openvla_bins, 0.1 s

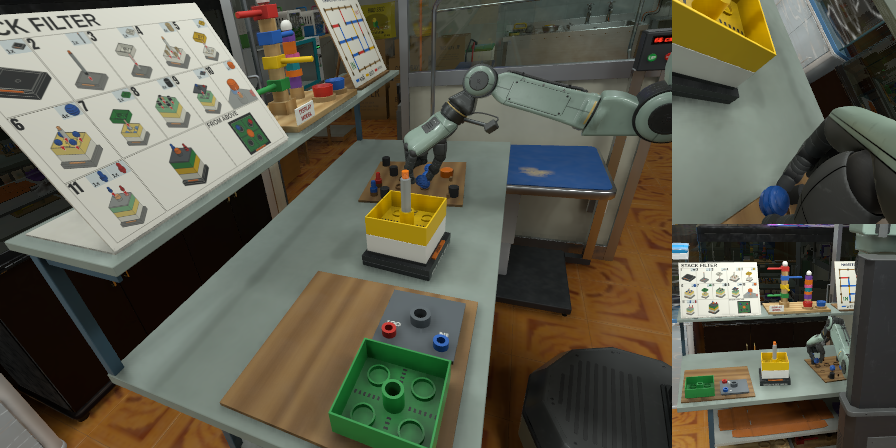R 225 -125 963, 6 69 72, -98 19 -11, 12, tips 20 35 148, 20 79 150, 8 52 76, -13 50 69. Base. Camera 494, -12 -86 -50

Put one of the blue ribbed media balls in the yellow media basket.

123 126 111 128 127 128 0 128 128 128 128 128 128 128 128 128 128 128 128 128 128 128
